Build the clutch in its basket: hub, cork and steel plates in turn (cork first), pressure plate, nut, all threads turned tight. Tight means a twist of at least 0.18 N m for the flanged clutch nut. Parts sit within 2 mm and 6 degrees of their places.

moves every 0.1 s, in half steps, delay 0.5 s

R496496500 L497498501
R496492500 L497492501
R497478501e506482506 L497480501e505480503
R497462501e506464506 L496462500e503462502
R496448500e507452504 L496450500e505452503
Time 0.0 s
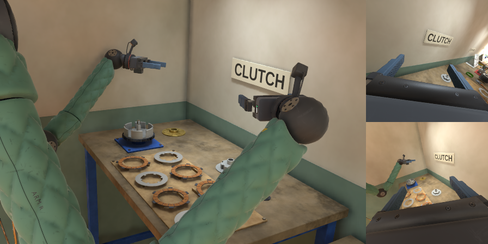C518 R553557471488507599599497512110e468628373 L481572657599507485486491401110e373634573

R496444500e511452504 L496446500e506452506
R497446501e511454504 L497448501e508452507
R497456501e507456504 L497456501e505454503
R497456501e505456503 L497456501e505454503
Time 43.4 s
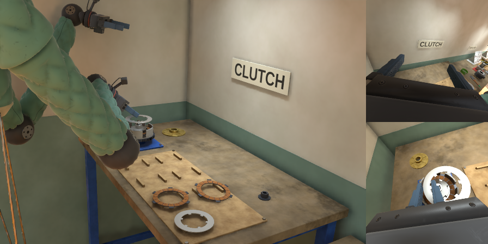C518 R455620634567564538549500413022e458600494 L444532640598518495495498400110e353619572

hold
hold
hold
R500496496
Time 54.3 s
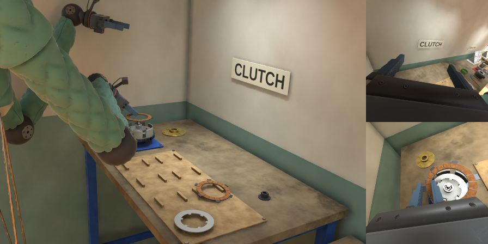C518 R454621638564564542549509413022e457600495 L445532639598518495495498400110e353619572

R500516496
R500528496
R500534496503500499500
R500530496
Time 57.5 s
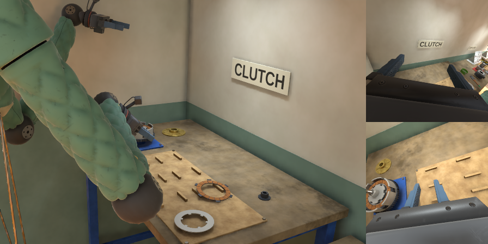C518 R477626574567564538545506411035e480610433 L445532639598518495495498400110e353619573

R538512397
R537510399498502499500
R538512397498504499500
R537512399
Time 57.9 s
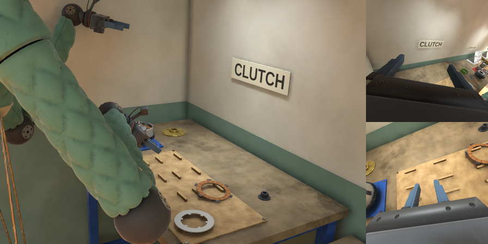C518 R484628556568564536543505410035e484608417 L445532639598518495495498400110e353619573

R537512394498502499500
R538510397498502499500
R537512399498504499500
R536512400498504499500
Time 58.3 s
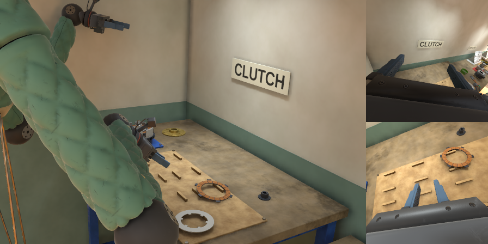C518 R492631534569564533542503409035e488601394 L445532639598518495495498400110e353619573

R533510405498502499500
R529508420497502501500
R521504436
R514502457
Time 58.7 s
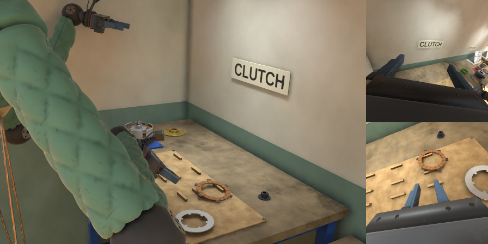C518 R500634512570564532540502408035e491590372 L445531639598518495495498400110e353619573

R508500475
R502498489
hold
hold
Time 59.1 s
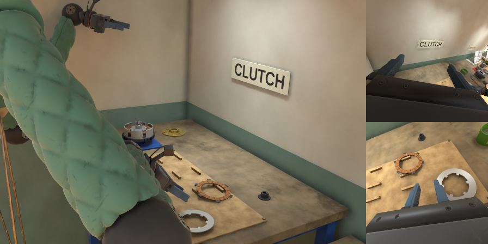C518 R508637492571564530538501408035e492577355 L445531639598518495495498400110e353619573

hold
hold
hold
hold
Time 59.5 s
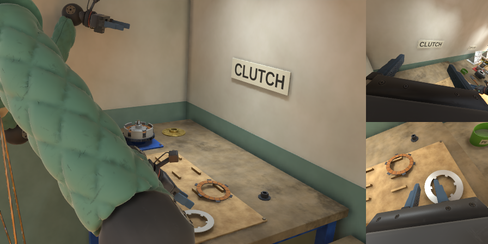C518 R510638486570565529538500407035e492572349 L445532639598518495495498400110e353619573

R496496502
hold
R497498501
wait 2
R501504503499502497500
R504514505
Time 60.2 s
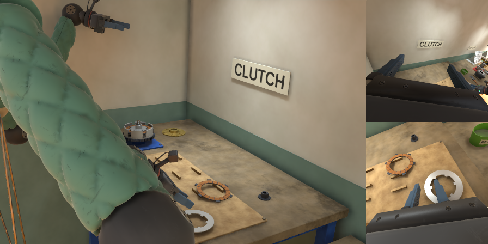C518 R510638486570565529538500407035e492572349 L445532639598518495495498400110e353619573

R506522506501502498500
R509526505501504498500
R505524503
R500518500
R497510501
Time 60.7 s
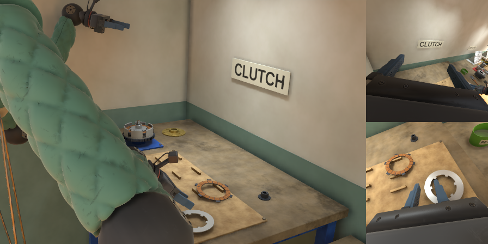C518 R510639486571564528537500407035e492573350 L445531639598518495495498400110e353619573

hold
R497500501
R497498501500500500465
hold
